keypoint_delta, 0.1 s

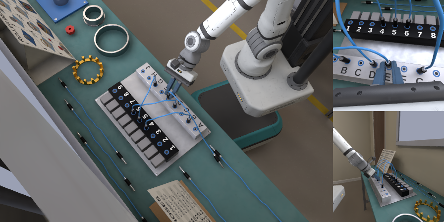R 36 1106 538, -41 75 -52, -79 0 62, 13. Base. Camera 1195, 2 92 39, 100 -2 0

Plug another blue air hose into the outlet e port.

R499514501492500508512500492
